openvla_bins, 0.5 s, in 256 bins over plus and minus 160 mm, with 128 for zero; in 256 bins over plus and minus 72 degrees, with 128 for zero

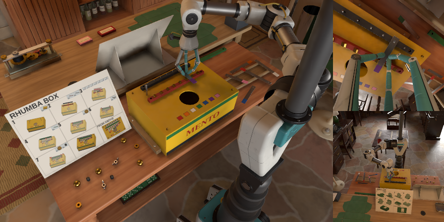R 95 -186 1248, 0 66 75, 80 -45 40, 7, tips 0 -18 198, 4 4 199, -4 4 199. Base. Camera 1759, 0 -66 -76

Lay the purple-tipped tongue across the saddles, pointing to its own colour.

128 128 128 128 128 128 43 128 109 134 159 147 139 97 147 139 128 128 128
